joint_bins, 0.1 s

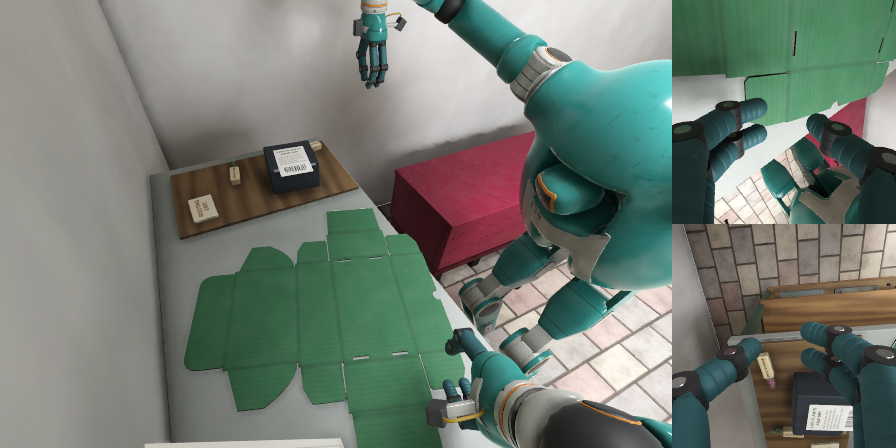R joints -55 104 104 101 -70 109 112, 363 -470 211, 0 0 -100, 0 100 0, 30, tips 0 -27 146, 12 21 147, -12 21 147. L joints 87 65 -45 81 -64 90 -70, 546 185 73, -17 -57 -81, -22 -78 59, 30, tips 0 26 146, 12 -21 147, -12 -21 147. Torso joints 395. Base. Camera 768 291 530, -27 -66 -70, -92 38 0

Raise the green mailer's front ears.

128 128 128 128 128 128 128 52 128 128 129 128 132 130 128 132 130 128 128 128 128 128 128 128 50 128 128 129 128 124 129 128 124 129 128 128 128 128
